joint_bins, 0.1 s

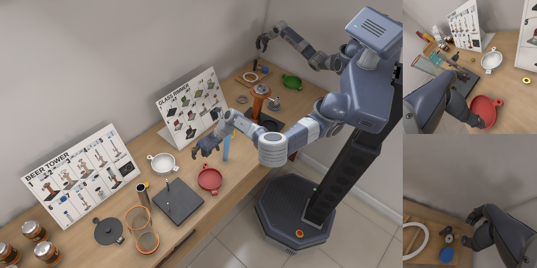R joints 53 61 -42 56 27 -69 12, 603 -551 177, -1 -5 -100, 86 -51 2, 32, tips 15 23 124, 24 70 125, 6 72 125, -10 40 66, -21 39 60. L joints 62 98 -113 101 54 -69 102, 500 381 172, 0 0 -100, -64 -76 0, 96, tips 15 13 123, 24 -105 125, 7 -106 125, -10 -41 66, -22 -39 59. Torso joints 609. Base. Camera 133 1056 1196, 33 -56 -76, -87 -50 0

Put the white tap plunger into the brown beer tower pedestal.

126 130 131 111 134 138 118 76 128 128 128 128 127 127 127 128 127 128 128 128 128 128 128 128 128 128 128 128 128 128 255 128 128 128 128 128 128 128 128 128 128 128 128 128 128 128 128 128 128 128
